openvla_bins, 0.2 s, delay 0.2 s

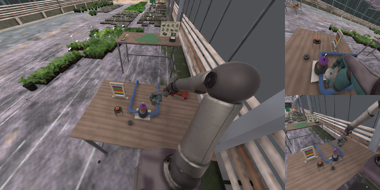R 91 58 737, -17 80 58, -78 -46 41, 21, tips 16 21 124, 15 70 125, 6 45 63, -10 43 56, -22 42 51. Base. Camera 777, 0 -66 -75

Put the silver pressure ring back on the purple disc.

110 128 128 128 123 124 17 128 128 128 128 128 128 128 128 128 128 128 128 128 128 128 128 128 128
